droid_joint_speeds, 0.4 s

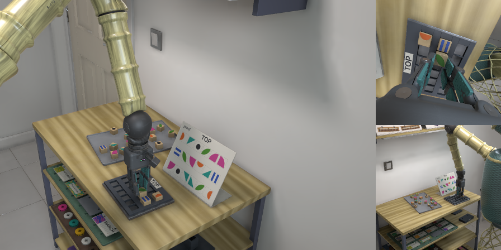R joints 125 5 -30 130 -83 22 5, 459 -455 60, 0 0 -100, -83 56 0, 25. Torso joints 702. Base. Camera -412 -933 825, 83 30 -47, 36 -93 4

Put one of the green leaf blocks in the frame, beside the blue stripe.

[-0.08, 0.01, 0.02, -0.03, 0.13, 0.02, -0.10, 0.87, 0.000, 0.000, 0.000, 0.000]
